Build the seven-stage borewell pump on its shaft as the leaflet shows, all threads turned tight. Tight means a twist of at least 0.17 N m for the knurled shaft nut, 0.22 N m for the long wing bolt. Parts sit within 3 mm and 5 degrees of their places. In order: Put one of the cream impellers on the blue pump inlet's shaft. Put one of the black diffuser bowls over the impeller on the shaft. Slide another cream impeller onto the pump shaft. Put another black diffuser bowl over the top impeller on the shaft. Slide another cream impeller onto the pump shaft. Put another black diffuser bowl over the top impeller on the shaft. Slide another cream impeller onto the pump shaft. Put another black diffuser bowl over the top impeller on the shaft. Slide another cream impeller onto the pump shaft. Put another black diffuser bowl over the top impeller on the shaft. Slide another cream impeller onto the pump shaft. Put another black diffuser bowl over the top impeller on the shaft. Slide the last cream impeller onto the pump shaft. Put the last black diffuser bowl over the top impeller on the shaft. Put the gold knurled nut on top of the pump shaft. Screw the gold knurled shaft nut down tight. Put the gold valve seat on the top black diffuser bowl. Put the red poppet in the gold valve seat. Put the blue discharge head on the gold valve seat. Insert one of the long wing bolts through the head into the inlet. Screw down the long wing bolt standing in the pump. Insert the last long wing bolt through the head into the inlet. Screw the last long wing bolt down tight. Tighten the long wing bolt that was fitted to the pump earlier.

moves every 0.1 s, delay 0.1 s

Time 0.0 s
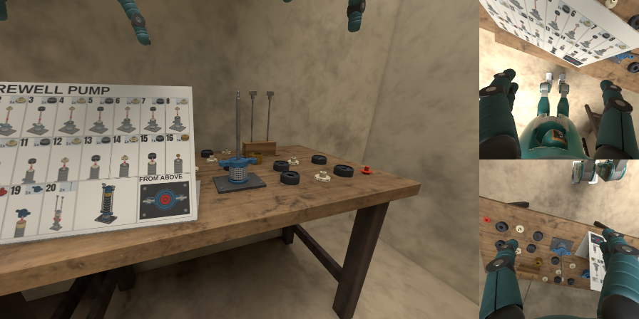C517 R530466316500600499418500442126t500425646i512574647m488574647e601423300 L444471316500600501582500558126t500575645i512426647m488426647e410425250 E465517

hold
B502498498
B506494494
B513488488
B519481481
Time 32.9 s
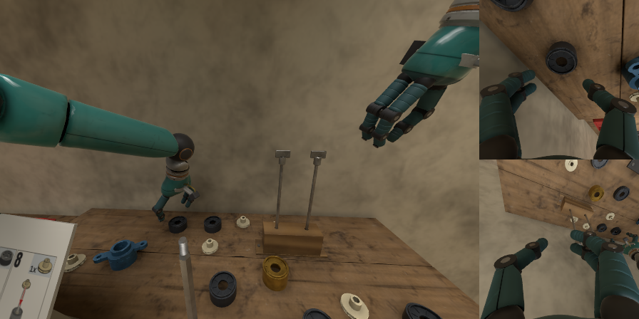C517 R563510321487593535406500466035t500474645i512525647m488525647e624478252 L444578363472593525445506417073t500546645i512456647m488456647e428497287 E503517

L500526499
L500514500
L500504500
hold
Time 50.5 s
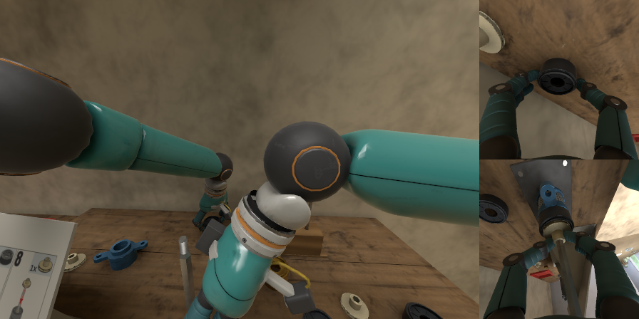C517 R485562280451587493487484402020t500486644i512513645m488533647e587514269 L474587363480593532425506434058t500532647i512462649m488451647e451501286 E503517

hold
Li500512499
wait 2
R501502500t500503499i500495498 L500488500
R501501500t500501500i500499500 L501475497e480478510
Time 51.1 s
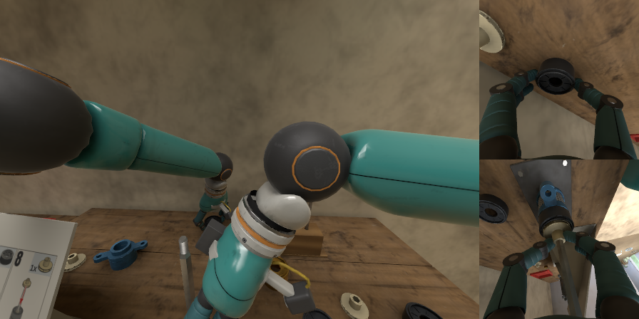C517 R485562280451587492487484402020t500486644i512513645m488533647e587514269 L474587363480593531425506434056t500529647i512461650m488451647e449500287 E503517

Rt500498500i500501500m500502500 L501465489500497500500e472469511
R500500499t500497500i500502500m500503500 L502462477499495500500e468467510
Rt500495500i500503500m500505500 L502463469499493500500
Rt500486500i500512500m500508500 L503464464499492500500
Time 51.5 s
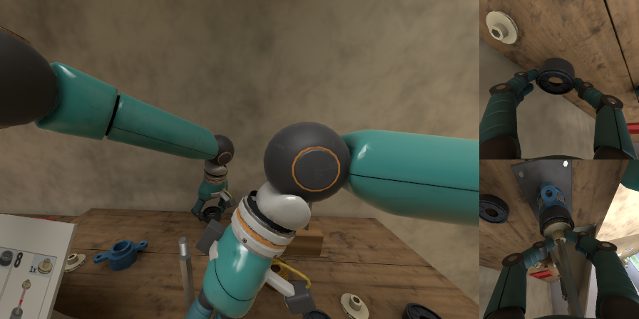C517 R485562280451587492487484402024t500484644i512516645m488535647e587514269 L474571356478593531428506430056t500529647i512461650m488451647e436486291 E503517

Rt500479501i500516501m500509500 L504465462499493500500
R501499500t500478501m500505500 L504466461499493500500
R506496501t500489501i500508501m500499500 L503467461499492500500e487475500
R513493502t500499500m500496500 L503467461499492501500
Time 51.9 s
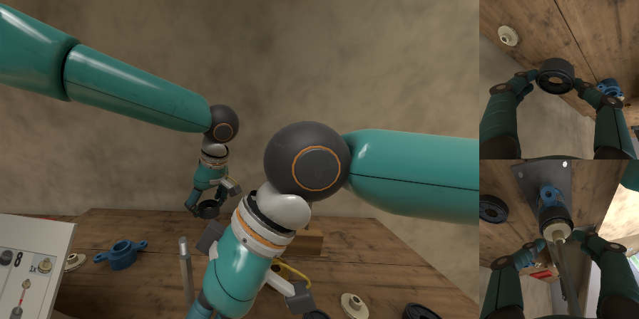C517 R485561279451587492487484402056t500463645i512530646m488542647e588513269 L476556339476593528437507423056t500529647i512461650m488451647e427475291 E503517

R518491502t500503500i500502500m500494500 L504468460499492501500
R521490501t500503500m500493500 L505468459499492500500
R525489501m500494500 L504468459499492500500
R530490500 L504468460499492500500
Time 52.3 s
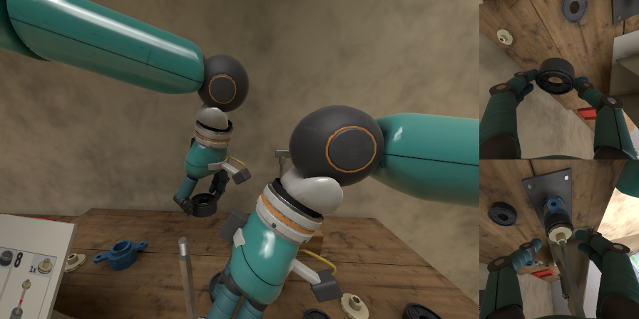C517 R493557280451587492487484402052t500465645i512533646m488536647e597510267 L477542321472593525446507416056t500529647i512461650m488451647e423467290 E503517

R537495496 L504468459499492500500e501480499
R544500492 L504468459499492501500
R546504488499500500500 L504469459499492501500
R545508486 L505468460499493500500e508475497
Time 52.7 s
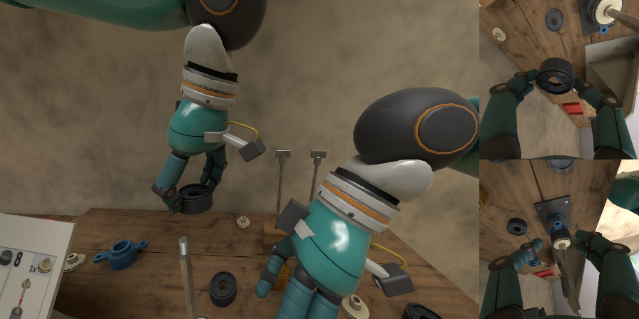C517 R511555278451587492486484402051t500465645i512533646m488533647e613505257 L479527303469593522456506410056t500529647i512461650m488451647e424458290 E503517

R545512483 L504469460499493500500e510466495
R545513483 L504472460499492500500e511470494
R544515483499500500500 L504482467499494500500
R543516483 L503492477499496500500
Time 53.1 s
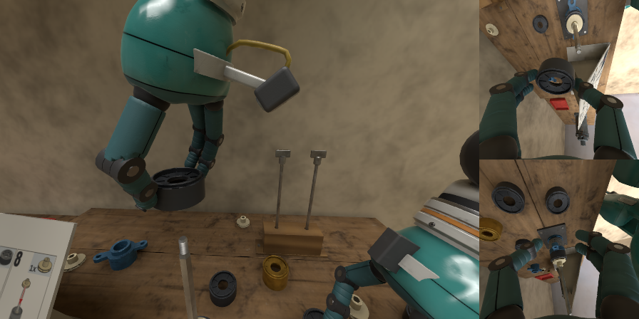C517 R531561271451587492486483402051t500465645i512533646m488533647e627498240 L481515286468593519466507406056t500529647i512461650m488451647e428446288 E503517

R542519483 L501499488
R539519485499500499500
R528520489
R515521494
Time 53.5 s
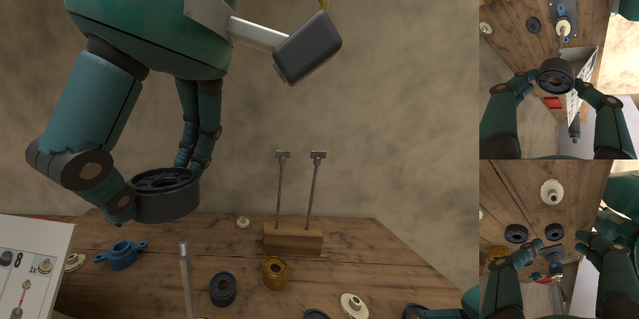C517 R548569264451587491486482403051t500465645i512533646m488533647e634492228 L481514281467593517468506405056t500529647i512461650m488451647e429446288 E503517

R505515497
R501505499
hold
hold
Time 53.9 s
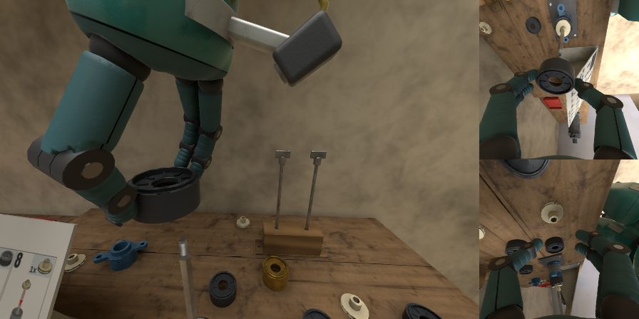C517 R551574263451587490486481403051t500465645i512533646m488533647e634494227 L481514281467593517468506405056t500529647i512461650m488451647e429446288 E503517

R499506501t500503500i500497500m500496500 L505506497501500500500
R498513502t500511500i500489500m500488500 L509512495501500499500
R498515501t500512500i500488500m500488500 L507516496501500498500
R499514501t500501500i500499500m500499500 L503517498502500498500
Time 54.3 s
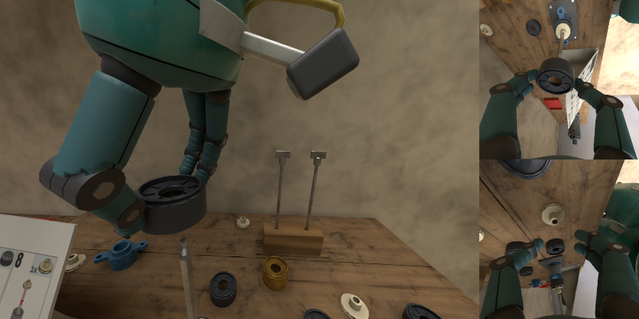C517 R550577264451587490486481403038t500472645i512527647m488527647e633497227 L484517280468593518468507405056t500529647i512461650m488451647e432449289 E503517

R500514501t500506499i500495499m500495499 L500518499
R500515500t500501500i500499500m500499500 L500520500
R500515499t500508499i500494499m500493499 L500528500
R500513500t500511497i500491498m500491498 L500536500
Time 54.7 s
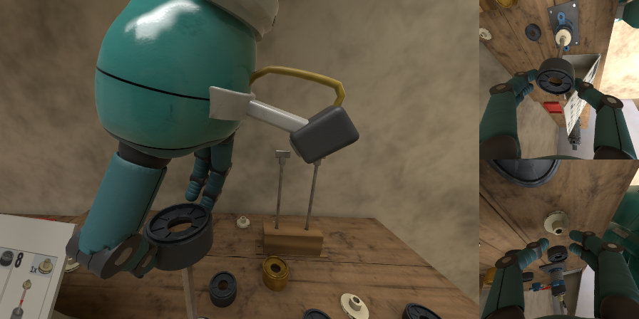C517 R550584264451587490486481403029t500477645i512522646m488522646e632501227 L484526280469593520468509406056t500529647i512461650m488451647e433455290 E503517

R500507500t500501500i500499500m500499500 L500541500
R500502500t500504499i500496499m500496499 L500543500
Rt500495502i500503501m500503501 L499543500
Ri500502501 L500542500
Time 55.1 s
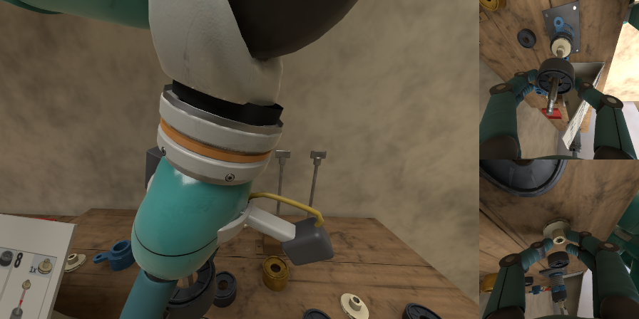C517 R550586264451587490486481403018t500483644i512518645m488517646e631502227 L484545280469593519468509406056t500529647i512461650m488451647e436468292 E503517

L500535500500500499500e504521501
L500526500
L500514500
hold
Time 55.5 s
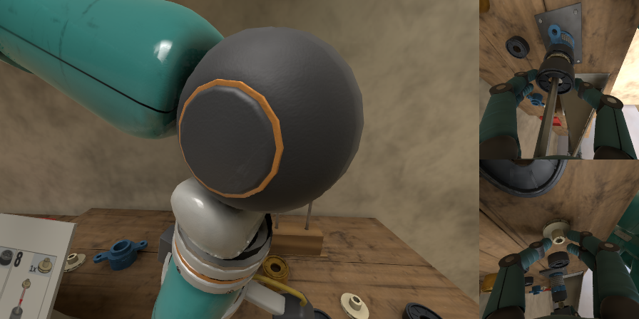C517 R550586264451587490486481403023t500480645i512520646m488519646e632502227 L484558280469593519468509406056t500529647i512461650m488451647e437475292 E503517

Rt500498501 L500500500
hold
Rt500500501i500495501m500507500
Rt500500501i500490496
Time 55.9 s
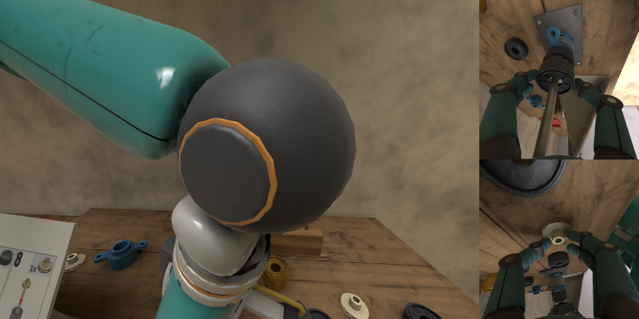C517 R550586264451587490486482403024t500479646i512519647m488521646e632502227 L484559280470593520468509406056t500529647i512461650m488451647e437475292 E503517

Rt500509499i500490496m500507500
Rt500513496i500490496m500508500
Rt500512496i500490496m500507500
hold
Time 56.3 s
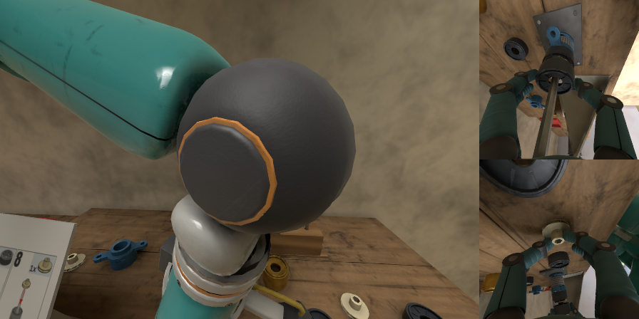C517 R550586264451587490486481403020t500485645i512513645m488530646e631502227 L484559280470593519468509406056t500529647i512461650m488451647e437475292 E503517

Rt500507497i500489495
hold
hold
hold
L500502500
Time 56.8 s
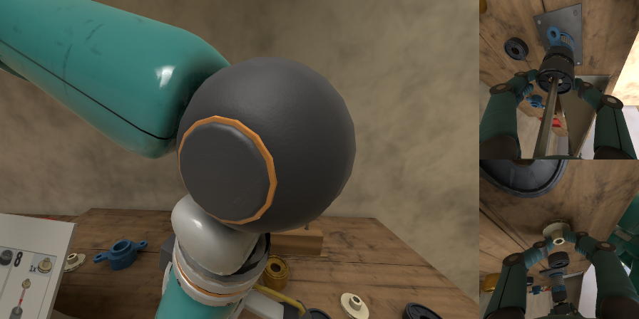C517 R550586264451587490486481403020t500485645i512513644m488533646e631502227 L484559280470593520468509406056t500529647i512461650m488451647e437475292 E503517

L501504500
L501507500
L500508500
L500508500
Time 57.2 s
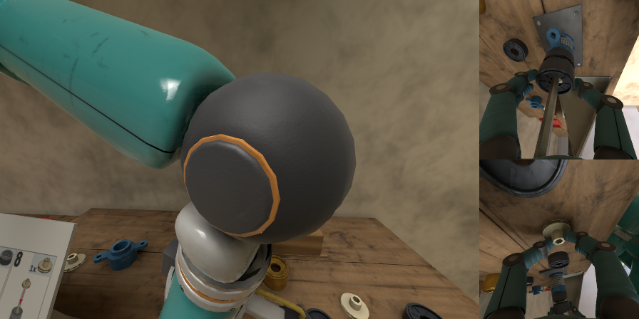C517 R550586264451587490486481403021t500485645i512513644m488533646e631502227 L484561280469593519468509406056t500529647i512461650m488451647e438477292 E503517

L500507500
L500504500
hold
hold
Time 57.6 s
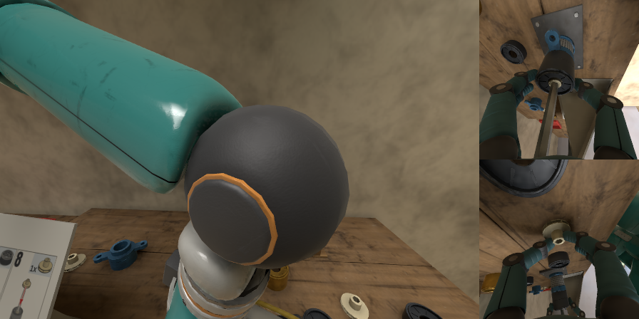C517 R550586264451587490486481403021t500485645i512513644m488533646e631502227 L484563280470593520468509406056t500529647i512461650m488451647e438478292 E503517

hold
hold
L500502500
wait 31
Li500512499
Lt500497500i500506500
L499501500t500501500i500499500
L499500500t500502500i500498500m500498500
L500499500t500503500i500497500m500496500
Lt500504500i500497500m500495500
Lt500512499i500494499m500491500
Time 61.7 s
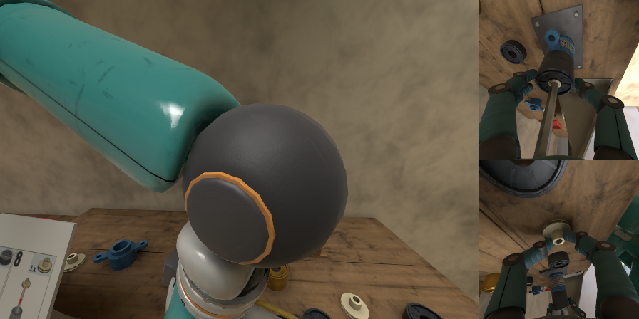C517 R550586264451587490486481403021t500485645i512513644m488533646e631502227 L484562280470593520468509406061t500532647i512458650m488448647e438478292 E503517

Lt500515499i500496498
L501499500t500511498i500498497m500497499
L507495500i500501498m500502500
L513491500t500501499m500504500
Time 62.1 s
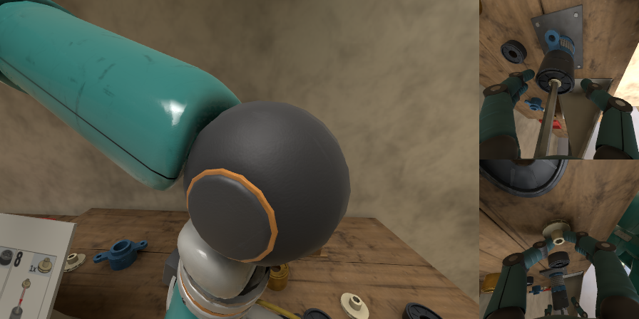C517 R550586264451587490486481403021t500485645i512513644m488533646e632502227 L484562280470593520468509406080t500545646i512454648m488442647e439477292 E503517

L516489500m500506500
L516488500m500507500
L516488500500501500500m500507500
R500498500 L517487501500502500500m500507500
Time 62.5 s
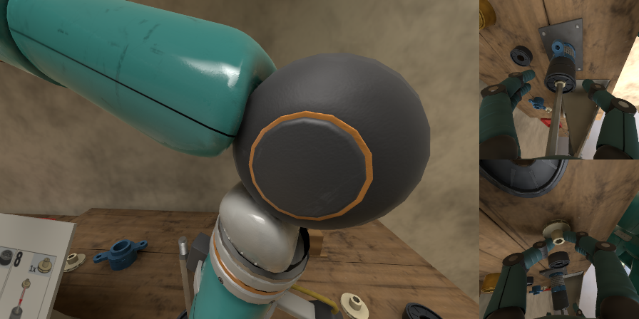C517 R550586264451587490486481403021t500485645i512513644m488533646e631502227 L490558280469593520468509406077t500546645i512455647m488448647e443476292 E503517

R499487500 L518482503500507501500m500506500
R497474501 L520476505500514501500
R489463503500499500500 L521468510500519501500e511473498
R480457504499497500500 L519461516500522501500
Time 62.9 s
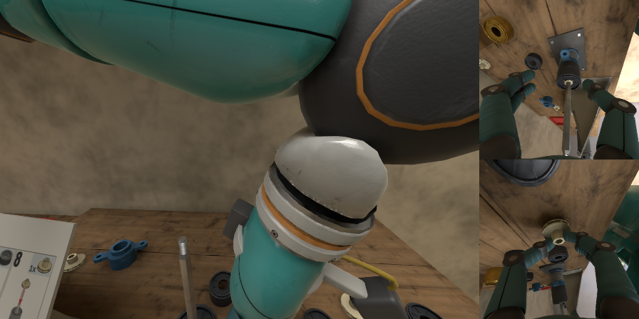C517 R549580264451587491486482403021t500485645i512513644m488533646e632499228 L499549281471593523457509410074t500546645i512455647m488455647e449471292 E503517

R473455506500496501500 L514457522500524501500
R469456507500496501500 L506458525500524501500
R466457508500496500500 L492461527500524501500
R465459508499497500500 L478468528500524502500
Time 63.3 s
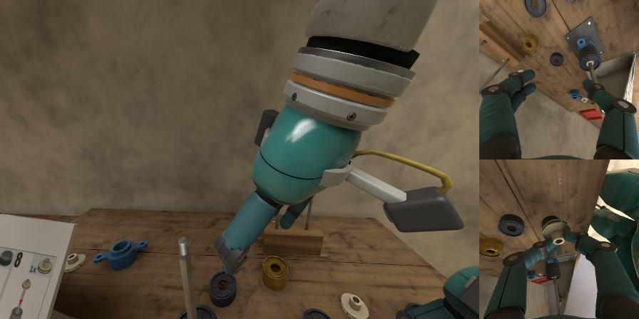C517 R537558267452587488492482402021t500485645i512513644m488533646e629495239 L504529292480593532426508433073t500546645i512455647m488455647e444455291 E503517

R465459508499497500500 L467475528500524502500
R465459508500496501500 L460481527500524501500e441486490
R464459509500496501500 L456486525500524501500
R464460509499497500500 L455488524500524502500
